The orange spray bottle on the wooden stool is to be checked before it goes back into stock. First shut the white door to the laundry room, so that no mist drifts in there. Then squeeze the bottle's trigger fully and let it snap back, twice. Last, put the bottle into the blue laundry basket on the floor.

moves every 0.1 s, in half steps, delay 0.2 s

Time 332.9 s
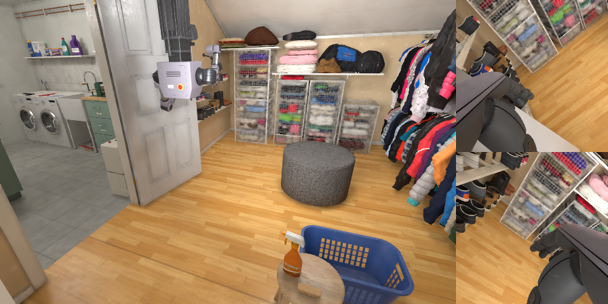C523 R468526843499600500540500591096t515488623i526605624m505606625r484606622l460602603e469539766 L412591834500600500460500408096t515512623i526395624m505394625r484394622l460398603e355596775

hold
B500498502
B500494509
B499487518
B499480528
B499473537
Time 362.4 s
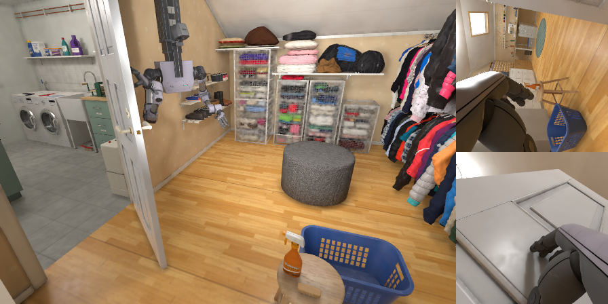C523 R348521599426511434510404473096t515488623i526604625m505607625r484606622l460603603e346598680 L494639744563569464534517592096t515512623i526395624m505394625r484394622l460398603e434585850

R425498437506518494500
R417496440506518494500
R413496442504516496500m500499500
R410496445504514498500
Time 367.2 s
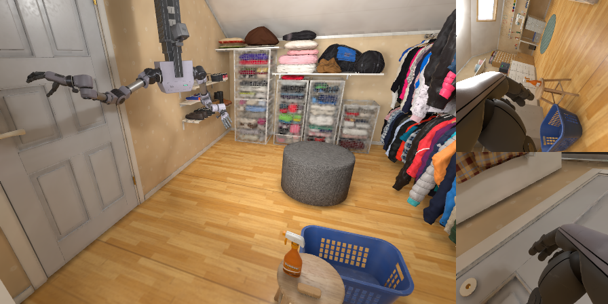C523 R250526562418553481458420457086t515497625i525597626m505598625r485599622l462596606e304555655 L501636728553578467523524594096t515509624i526396625m505395625r484396622l461399604e441598835

R645514475503466458500t500506500i499491500m500491500r501491500l501494502 L530464416500494528500t500491502i500499500m500502500r500504500l501504502
R643512479505464458500t500508500i499490500m500490500r501490500l502491502 L528462416502496530500t500499500i500496499r500501500l500499500
R643512483505462458500t500509500i499490500m500490500r500495500l502491501 L526460418504496530500t500498499i500500499m500505500r500503500l500500501
R643508487507462459500t500511500i499491500m500490500r500495500 L526456420504496530500m500505500r500503500l501503501
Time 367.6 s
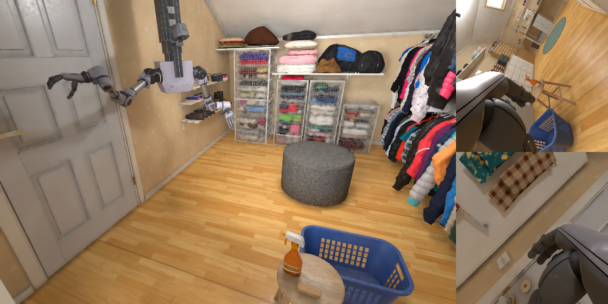C523 R281531555445576465447436444072t515502624i524589626m505590625r485590622l463590609e317558651 L507630710537587468514529595092t515505625i525401626m505396625r484399622l461401605e452606816

R646508491509460459500t500511500i500496500m500495500r501494500l501497500 L524454420504496532500t500497500i500503500m500505500r500505500l501503501
R646504497509460459500t500510500i500496500m500495500r501491500l501495500 L524452422504498532500i500504500m500505500l500502501
R646504501511460461500t500509500i499494500m500493500r501490500l502492500 L522448422506498532500t500493501i500502500m500501500r500504500l501503502
R647504505511458463500t500509500r501489500l502491499 L520446422508498531500t500479500i499509501m500504500l501504502
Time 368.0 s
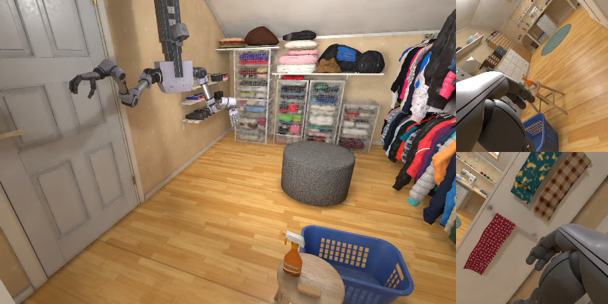C523 R313533552480589459449455427049t515514625i523578626m505578625r486582622l465580610e329558648 L512621694517594472505527596086t515503624i525401626m505401625r485403622l462404606e463608793

R645504509513458463500t500503500i499493500m500494500r500495500l502491499 L518442424508498531500t500499500i500501500m500503500r500502500l500501501
R644504517513458465500t500504500i499493500m500495500r500495500l501494500 L515440429508498531500t500504499i500502499m500504500r500502500l500501501
R642502520514458467500t500505500i499492500m500494500r501494500l501495500 L515438431510498531500i500500499l500502501
R644502525514458467500t500508500i499493500m500492500r501491500l501496500 L513434433510498531500
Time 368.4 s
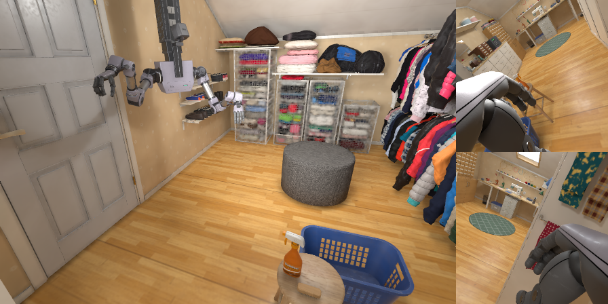C523 R346534554517593466464474410032t515524625i523572626m505571626r487570622l467570609e340557646 L515610677495597478498522598067t515489625i525408626m505406625r485407622l462407607e474602769

R644502527516458467500t500505500i499492500r500495500l501495500 L511430437510498531500
R641504534516458469500t500505500i499492500m500494500r500495500l501496500 L506432445512498529500
R641504540516458471500t499505500i499492499m500494500r500495500l501496500 L502434450512498527500
R640504544516460471500t499505500i499492499m500494500r500495500l501495500 L501440458510500523500
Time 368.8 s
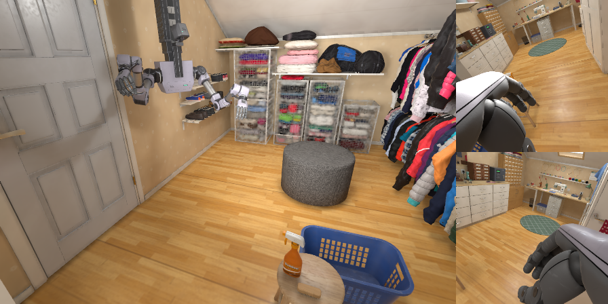C523 R374534559542589481486486402018t515530625i522563626m505564626r488562622l468565609e350555646 L517598665475596484493515599075t515498624i525408625m505408625r485408622l463408608e482590749

R640506548516460471500t500505500i499494500m500494500r501494500 L498448468507500520500
R636504552516460469500t500506500m500494500r501494500l501495500 L498458476507500516500
R635504558516462469500t500506500m500495500l501495500 L497468482505500512500
R633504562516462469500t500502499i500498499m500498499l501495500 L497478488503500508500
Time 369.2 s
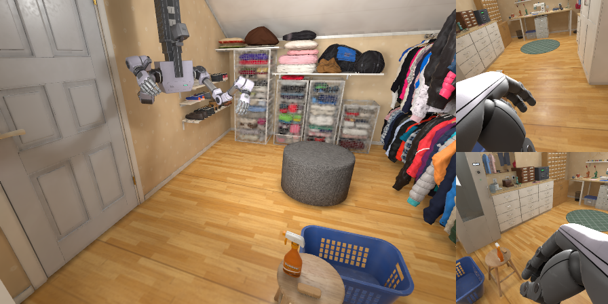C523 R409534570563577511518498402002t515536625i521553626m505555626r488556622l470558609e360555647 L517583655456589492490504599075t515498624i525408625m505408625r485408622l463409608e487575736

R633502568518462469500t501511496i499494497m500496498r500499500 L500488494
R626496571518466469500t503523490i499487494m500494496 L500494496
R618494573518468469500t503520492i499489496m500494498 L500498498500500500500
R601494567518472471500t502510497i499494498m500497499
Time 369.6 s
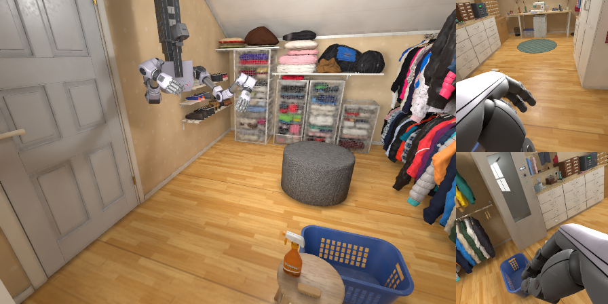C523 R438533585571559538546502411000t515541624i521551625m505551625r489552622l471552609e371555651 L516578652450586495490500600075t515498624i525408625m505408625r485408622l463409608e488570732

R583494558516478475500t501501499i500498499m500499500
R555496540511486483500t501501499
R532500522507492491500
R515500509
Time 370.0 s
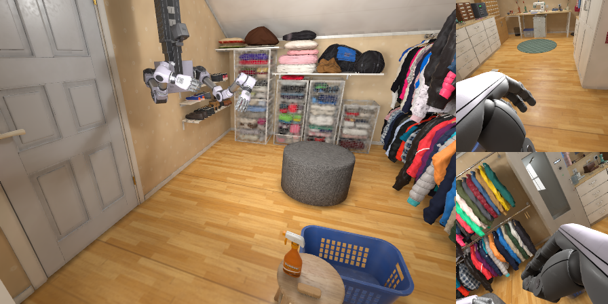C523 R460530601571538559564500423000t514542624i521551626m505550625r489551622l471552609e380556655 L516578652450586495490500600075t515498624i525408625m505408625r485408622l463409608e488569732

hold
hold
hold
hold
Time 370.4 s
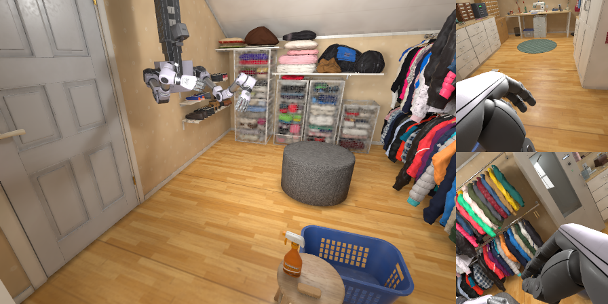C523 R464530604570533563567500426000t515541624i521551625m505550625r489551622l471552609e382556656 L516578652450586495490500600075t515498624i525408625m505408625r485408622l463409608e488569732

B502501500
B507503498
B512505496
B517507493
B522510491
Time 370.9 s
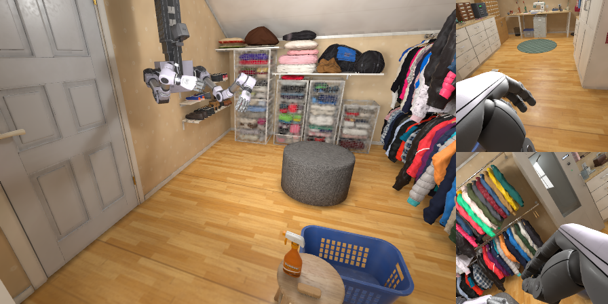C523 R464530603570533563566500425000t515541624i521551625m505550625r489551622l471552609e383556656 L517578651450586495491500600075t515498624i525408625m505408625r485408622l463409608e489569731

B526512490
B530514489
B535516487
B540518484
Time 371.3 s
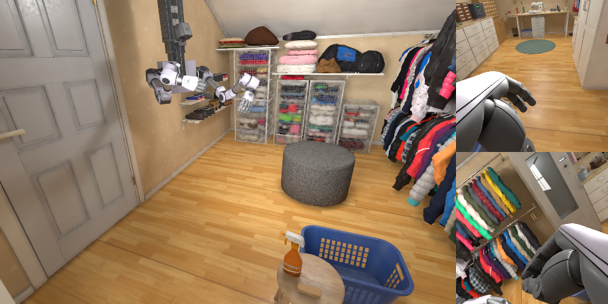C523 R468530596572533561565500424000t515541624i521551625m505550625r489551622l471552609e388556650 L522578642450586496493500600075t515498624i525408625m505408625r485408622l463409608e496569723

B543519483
B548521481
B551523481
B553524480
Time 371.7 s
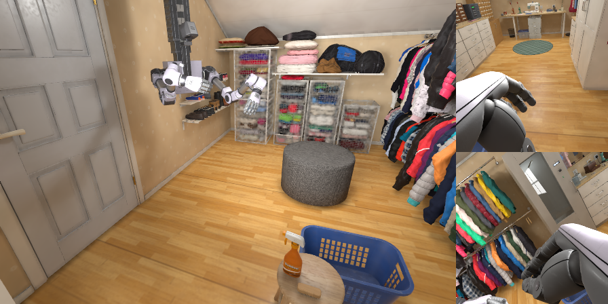C523 R476530583575533558561500421000t515541624i521551625m505550625r489551622l471552609e398556640 L531578627450586498497500600075t515498624i525408625m505408625r485408622l463409608e509569708

B556525478
B559526477
B563528475
B564528475
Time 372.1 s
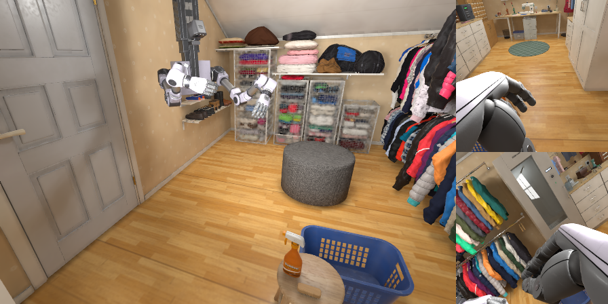C523 R485530564578533553556500417000t515541624i521551625m505550625r489551622l471552609e411556626 L543578604450586501503500600075t515498624i525408625m505408625r485408622l463409608e526569687

B567529474
B569530474
B569531474
B571531473
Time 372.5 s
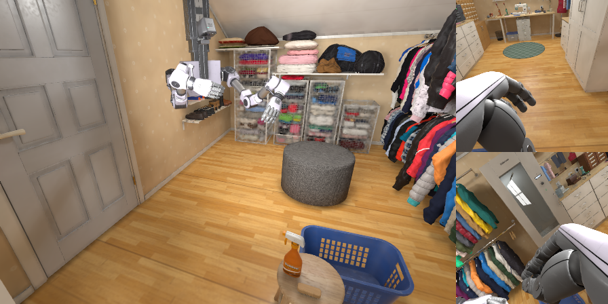C523 R494530540582533547550500413000t515541624i521551625m505550625r489551622l471552609e425556607 L555578576450586505511500599075t515498624i525408625m505408625r485408622l463409608e544569660

B570531473
Ri500497499 B570530473
B569530473
B569530473
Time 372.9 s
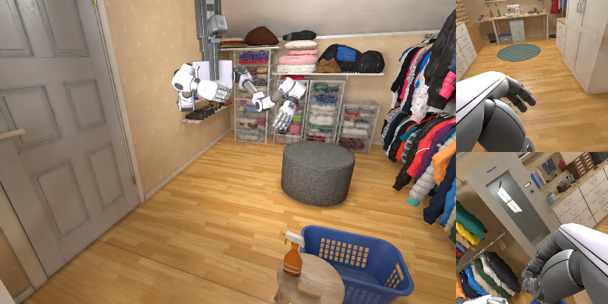C523 R503530513585533540543500410000t515541624i521551625m505550625r489551622l471552609e439556586 L567578544451586509519500598075t515498624i525408625m505408625r485408622l463409608e562569629

B568530473
B567529474
B565529475
B563528476
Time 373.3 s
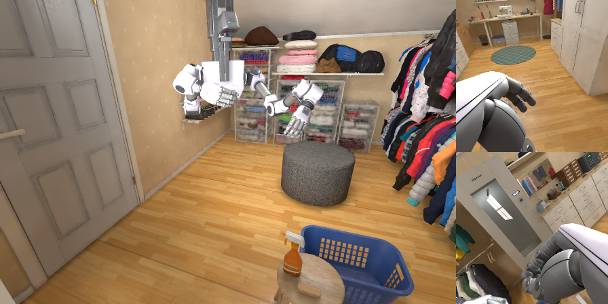C523 R509530486588533534536500407000t515541624i521551625m505550625r489551622l471552609e451556564 L575578512452586513526500596075t515498624i525408625m505408625r485408622l463409608e577569597

B560526477
B558526478
B555525479
B551523480
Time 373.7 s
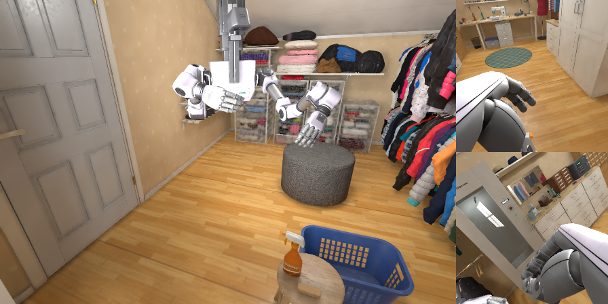C523 R512530461590533527529500404000t515541624i521551625m505550625r489551622l471552609e461556543 L580578483453586517533500594075t515498624i525408625m505408625r485408622l463409608e588569567

B547521482
B544519483
B540518485
B535516486
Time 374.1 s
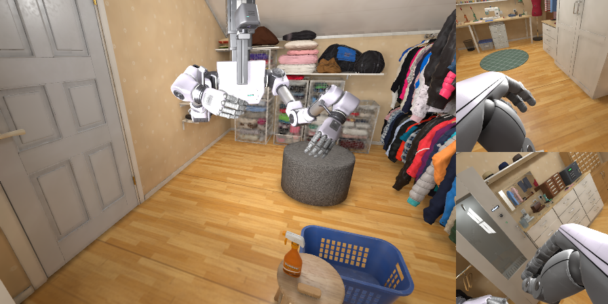C523 R514530443592533522524500403000t515541624i521551625m505550625r489551622l471552609e467556525 L583578460454586519538500592075t515498624i525408625m505408625r485408622l463409608e596569541

B531514488
B527512489
B522510491
B517508493
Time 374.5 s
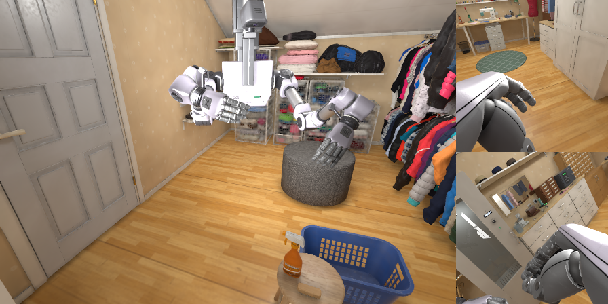C523 R515530427593533518519500402000t515541624i521551625m505550625r489551622l471552609e471556512 L584578441454586521542500591075t515498624i525408625m505408625r485408622l463409608e601569523

B513506495
B508504497
hold
hold
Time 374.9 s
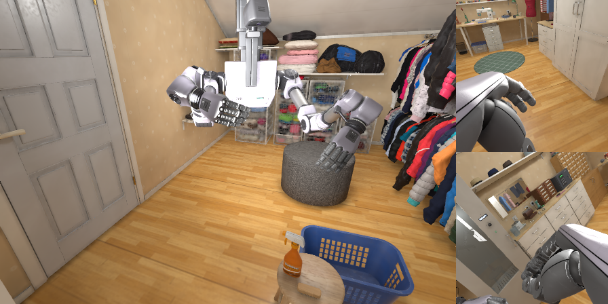C523 R514530418593533516517500401000t515541624i521551625m505550625r489551622l471552609e473556506 L584578431455586522545500589075t515498624i525408625m505408625r485408622l463409608e603569514

hold
hold
hold
R500502500 L500502500
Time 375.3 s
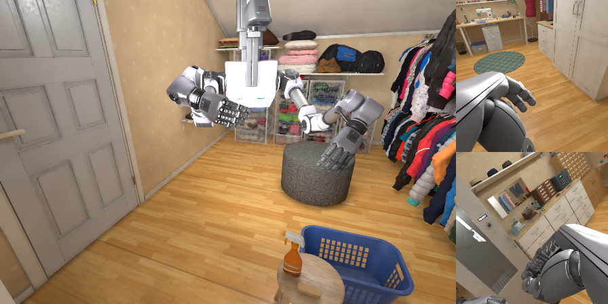C523 R514530418593533516517500401000t515541624i521551625m505550625r489551622l471552609e473556505 L584578430455586522545500589075t515498624i525408625m505408625r485408622l463409608e603569513

R500508500e500508500 L500508500e500508500
R500518500e500518500 L500518500e500518500
R500526500e500526500 L500526500e500526500
R500532500e500534500 L500532500e500534500
R500538500e500540500 L500540500e500540500
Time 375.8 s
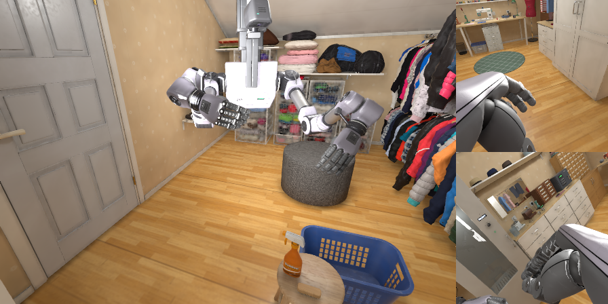C523 R514532418593533516517500401000t515541624i521551625m505550625r489551622l471552609e473558505 L584580430455587522545500589075t515498624i525408625m505408625r485408622l463409608e603571513

R500548500e500546502 L500548500e500546502
R500554500e500548502 L500554500e500546502
R500550500e500548502 L500550500e500546502
R500544500e500544500 L500546502e500544500
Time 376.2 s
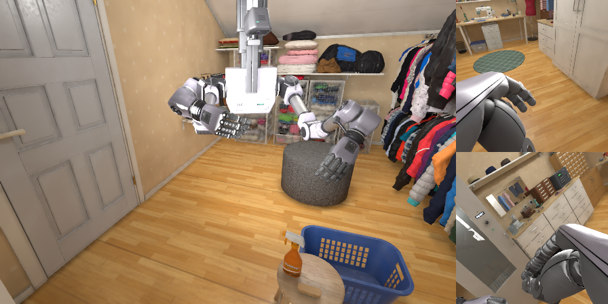C523 R514540418593533516517500401000t515541624i521551625m505550625r489551622l471552609e473566505 L584588430455586522545500589075t515498624i525408625m505408625r485408622l463409608e603579513

R500540500e500542500 L500540500e500542500
R500544500e500544500 L500542500e500542500
R500540500e500540500 L500538500e500540500
R500540500e500540500 L500540500e500542500
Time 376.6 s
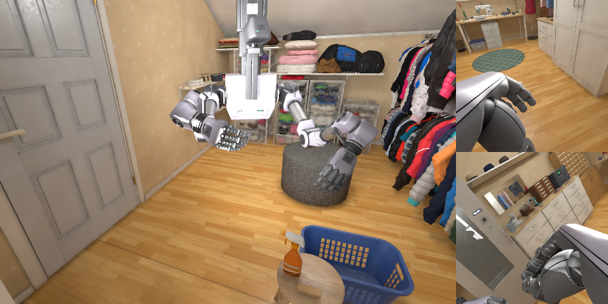C523 R514550417593533516517500401000t515541624i521551625m505550625r489551622l471552609e473576505 L584599430455586522545500589075t515498624i525408625m505408625r485408622l463409608e603589513

R500538500e500540500 L500540500e500540500
R500540500e500540500 L500540500e500540500
R500544500e500542500 L500542500e500542500
R500542500e500542500 L500540500e500542500
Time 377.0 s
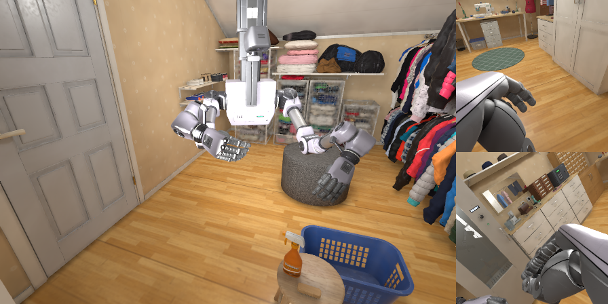C523 R514559418593533516517500401000t515541624i521551625m505550625r489551622l471552609e473585505 L584607430455586522545500589075t515498624i525408625m505408625r485408622l463409608e603598513

R500542500e500544500 L500544500e500544500
R500544500e500546500 L500546500e500546500
R500542500e500544500 L500544500e500544500
R500544500e500544500 L500544500e500544500
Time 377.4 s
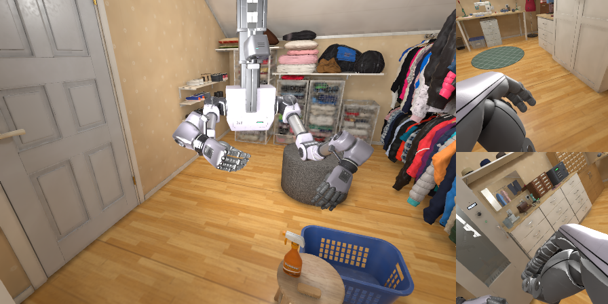C523 R514567418593533516517500401000t515541624i521551625m505550625r489551622l471552609e473594505 L584615430455586522545500589075t515498624i525408625m505408625r485408622l463409608e603607513

R500544500e500544500 L500544500e500542500
R500542500e500542500 L500542500e500542500
R500540500e500540500 L500540500e500540500
R500542500e500542500 L500540500e500542500
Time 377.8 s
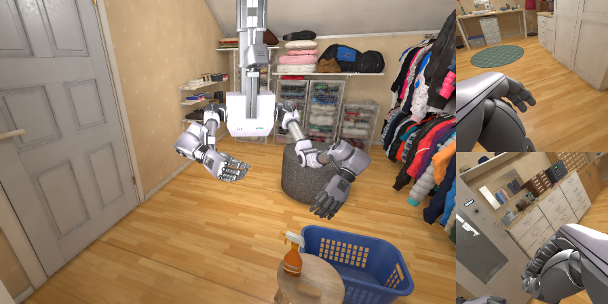C523 R514578417593533516517500401000t515541624i521551625m505550625r489551622l471552609e473604505 L584626430455586522545500589075t515498624i525408625m505408625r485408622l463409608e603616513

R500544500e500544500 L500542500e500542500
R500542500e500542500 L500542500e500542500
R500540500e500540500 L500540500e500540500
R500540500e500540500 L500540500e500540500
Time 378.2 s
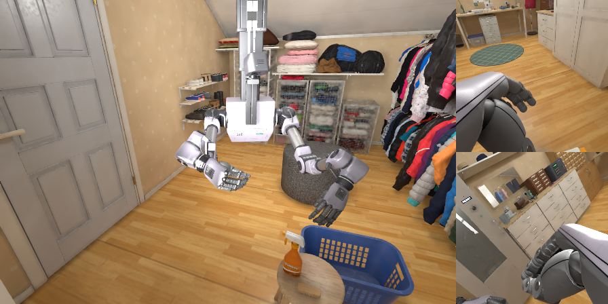C523 R514587418593533516517500401000t515541624i521551625m505550625r489551622l471552609e473612505 L584635430455586522545500589075t515498624i525408625m505408625r485408622l463409608e603625513

R500538500e500540500 L500540500e500540500
R500540500e500542500 L500542500e500542500
R500540500e500540500 L500540500e500542500
R500538500e500540500 L500538500e500540498
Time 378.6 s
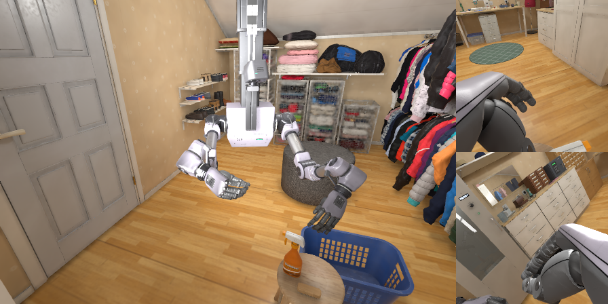C523 R514595418593533516517500401000t515541624i521551625m505550625r489551622l471552609e473621505 L584643430455586522545500589075t515498624i525408625m505408625r485408622l463409608e603634513

R500532500e500536498 L500530500e500538498
R500522500e500526498 L500520500e500528498
R500512500e500514498 L500512500e500514498
hold
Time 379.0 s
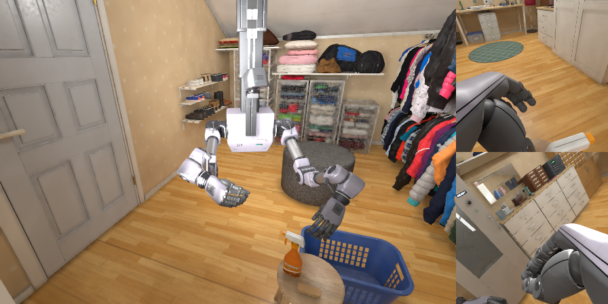C523 R514603418593533516517500401000t515541624i521551625m505550625r489551622l471552609e473629505 L584651430455586522545500589075t515498624i525408625m505408625r485408622l463409608e603642513

hold
L498512502i500501500m500501500r500501500
L494526504500502498500t500498500i500502500m500502500r500502500l500501501
L486546507498506496500t500497500m500501500r500503500l501502501
